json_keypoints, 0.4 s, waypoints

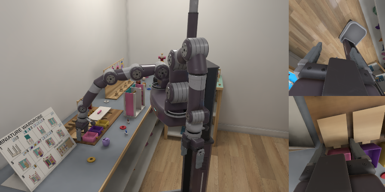R 598 -209 27, 11 -6 -99, -42 -91 0, 81. L 45 375 206, 0 -1 -100, 33 -94 1, 94. Base. Camera 388 1180 867, -15 -91 -38, -99 16 -1
{"right": {"points": [584.9, -202.5, 145.9, 619.7, -163.5, 26.6, 577.1, -255.1, 27.0]}, "left": {"points": [44.6, 376.1, 326.0, 63.7, 321.6, 206.3, 25.6, 429.1, 205.6]}, "base": [0.0, 0.0, 0.000]}

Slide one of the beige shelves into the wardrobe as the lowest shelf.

{"right": {"points": [584.8, -203.1, 144.7, 611.3, -182.2, 25.5, 585.6, -237.5, 25.7]}, "base": [0.0, -0.1, 0.000]}
